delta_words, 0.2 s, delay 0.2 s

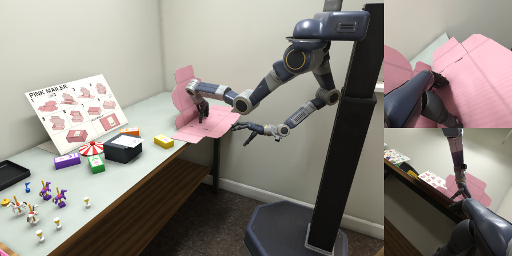R 248 607 1239, -78 62 7, -61 -79 6, 96, tips 15 -12 123, 21 106 124, 4 106 125, -12 107 121, -28 104 102. L 57 528 1335, 0 100 3, -36 2 -93, 90, tips 15 7 125, 21 -96 126, 5 -101 125, -12 -101 122, -27 -99 105. Base. Camera 1324, -1 41 91, 100 2 0

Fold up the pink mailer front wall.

R up 42 away 1 tipnear 1 tipright 4t500500501i500500499m500500500r500501501l500500500 L right 2 down 18 near 5 tipnear 2 close 15t500489502i500503500m499504501r500500500l499498499 B500500500
